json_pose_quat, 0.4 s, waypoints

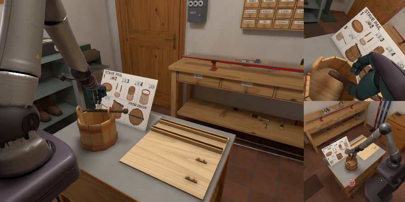R 489 233 224, -1 0 -100, 90 44 -1, 30, tips 15 24 124, 23 69 125, 7 69 125, -10 40 66, -22 39 60. Base. Camera -78 -475 669, 74 49 -46, 54 -84 -3
{"arm": {"position": [0.489, 0.233, 0.224], "rotation": [0.003, -0.529, -0.849, 0.002], "gripper": 0.030, "thumb": [0.015, 0.024, 0.124], "index": [0.023, 0.069, 0.125], "middle": [0.007, 0.069, 0.125], "ring": [-0.010, 0.040, 0.066], "little": [-0.022, 0.039, 0.060]}, "base": [0.000, 0.000, 0.000]}

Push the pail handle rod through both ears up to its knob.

{"arm": {"position": [0.487, 0.234, 0.195], "rotation": [-0.002, -0.522, -0.853, -0.001], "gripper": 0.023, "thumb": [0.016, 0.030, 0.123], "index": [0.023, 0.066, 0.124], "middle": [0.007, 0.066, 0.124], "ring": [-0.010, 0.040, 0.064], "little": [-0.021, 0.040, 0.058]}}
